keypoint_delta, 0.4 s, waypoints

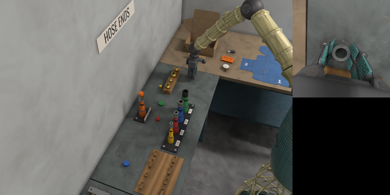R 282 1346 1516, 0 100 -1, -38 -1 -92, 42. Base. Camera 1388, -3 72 69, 100 4 0

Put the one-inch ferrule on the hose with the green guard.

R485426449496501492504501510
